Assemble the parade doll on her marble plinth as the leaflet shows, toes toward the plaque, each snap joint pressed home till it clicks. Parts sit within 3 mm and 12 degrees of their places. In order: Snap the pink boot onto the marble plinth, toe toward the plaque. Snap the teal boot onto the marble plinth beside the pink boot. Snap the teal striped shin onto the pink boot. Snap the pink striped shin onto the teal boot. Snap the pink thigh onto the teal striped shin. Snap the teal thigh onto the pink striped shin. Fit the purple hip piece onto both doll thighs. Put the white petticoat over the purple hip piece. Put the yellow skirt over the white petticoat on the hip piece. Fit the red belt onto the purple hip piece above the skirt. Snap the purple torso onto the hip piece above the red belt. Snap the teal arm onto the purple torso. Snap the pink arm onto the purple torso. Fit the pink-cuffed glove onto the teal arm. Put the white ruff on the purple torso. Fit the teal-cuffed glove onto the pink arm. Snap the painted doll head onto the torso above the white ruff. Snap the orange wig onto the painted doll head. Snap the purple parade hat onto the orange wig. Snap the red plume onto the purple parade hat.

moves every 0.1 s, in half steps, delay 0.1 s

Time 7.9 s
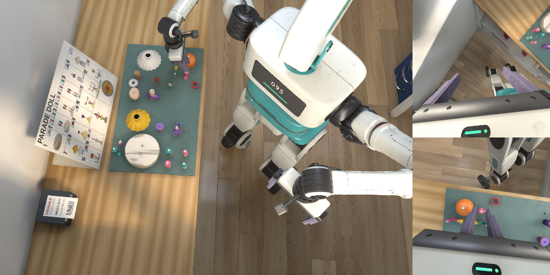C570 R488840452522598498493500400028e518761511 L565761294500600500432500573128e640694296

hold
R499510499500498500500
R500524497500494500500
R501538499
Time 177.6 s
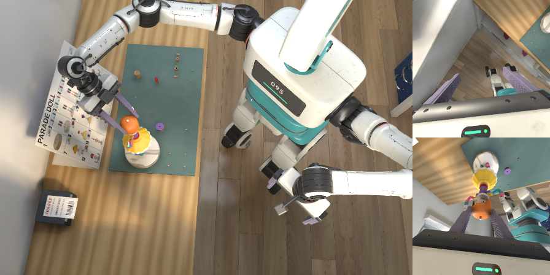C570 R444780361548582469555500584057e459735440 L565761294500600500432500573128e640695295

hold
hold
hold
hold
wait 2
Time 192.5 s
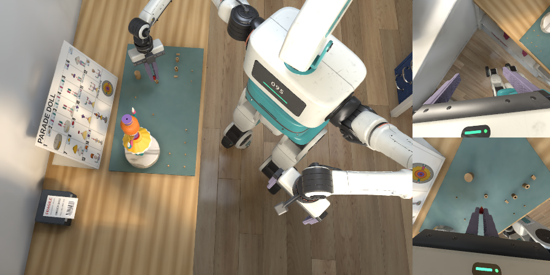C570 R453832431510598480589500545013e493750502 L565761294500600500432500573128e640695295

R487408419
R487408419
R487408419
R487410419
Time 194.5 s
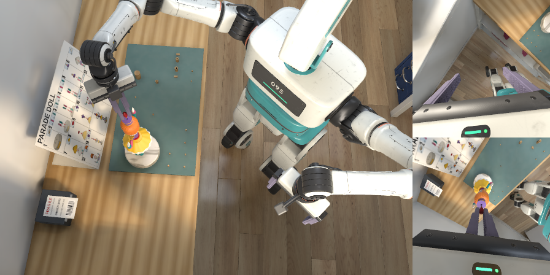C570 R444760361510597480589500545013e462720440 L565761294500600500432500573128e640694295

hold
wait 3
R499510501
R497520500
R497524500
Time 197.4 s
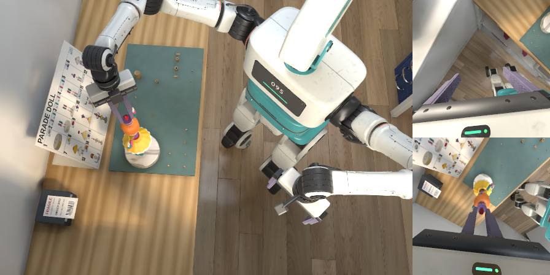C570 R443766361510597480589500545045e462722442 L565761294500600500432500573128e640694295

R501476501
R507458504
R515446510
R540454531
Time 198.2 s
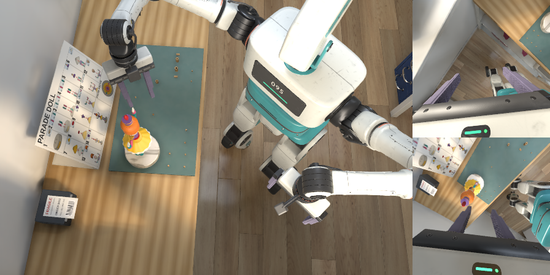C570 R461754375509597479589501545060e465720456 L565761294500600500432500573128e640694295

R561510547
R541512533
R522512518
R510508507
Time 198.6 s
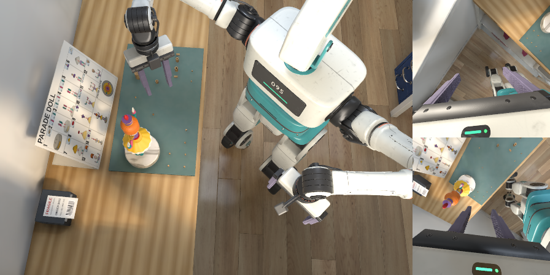C570 R470756383509597479589501545060e466723464 L565761294500600500432500573128e640695295

hold
hold
hold
hold
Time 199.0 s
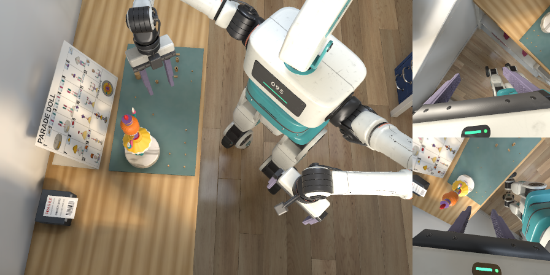C570 R471756383510597480589500545060e466723464 L565761294500600500432500573128e640694295

hold
hold
hold
hold
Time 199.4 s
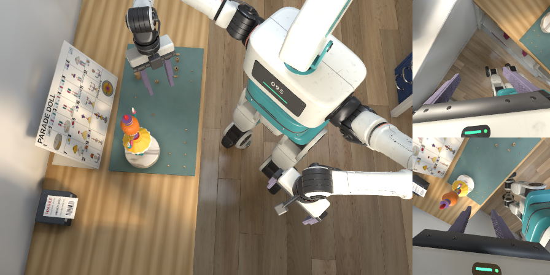C570 R471756383510597480589500545060e466723464 L565761294500600500432500573128e640694295

done
